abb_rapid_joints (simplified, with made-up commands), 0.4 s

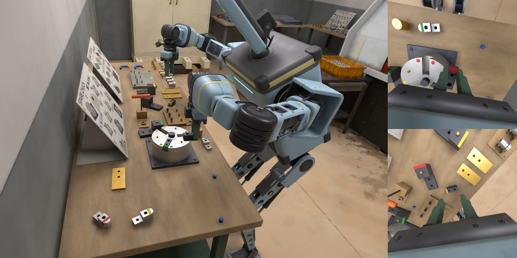R joints 114 85 -66 120 99 -107 78, 379 -433 183, 0 -1 -100, -67 -74 0, 39. L joints 130 33 -92 122 -80 89 84, 394 103 136, 0 1 -100, 9 100 1, 20. Torso joints 380. Base. Camera 672 862 661, -29 -80 -53, -95 29 8
T_ROB_R: MoveAbsJ [114.4,85.3,-66.4,120.3,99.1,-106.7,78.2], v10, fine, tool0;
T_ROB_R: g_MoveTo 38.8;
T_ROB_L: MoveAbsJ [129.9,33.1,-91.8,122.4,-80.1,89.0,84.1], v10, fine, tool0;
T_ROB_L: g_MoveTo 19.9;
Set_torso [380.3];
Set_base [0.0,0.0,0.0];

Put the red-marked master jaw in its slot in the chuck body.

T_ROB_L: MoveAbsJ [129.5,20.2,-91.4,126.1,-81.1,85.9,104.7], v300, fine, tool0;
T_ROB_L: g_MoveTo 14.9;
